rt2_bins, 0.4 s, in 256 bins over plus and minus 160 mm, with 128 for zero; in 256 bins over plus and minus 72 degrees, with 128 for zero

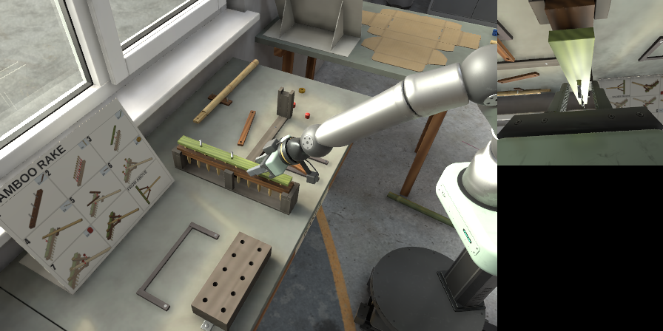R 661 -106 113, 59 -38 -72, 54 84 0, 40. Camera 743 625 878, -6 -69 -72, -100 8 0

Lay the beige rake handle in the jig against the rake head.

0 128 128 143 129 131 135 172
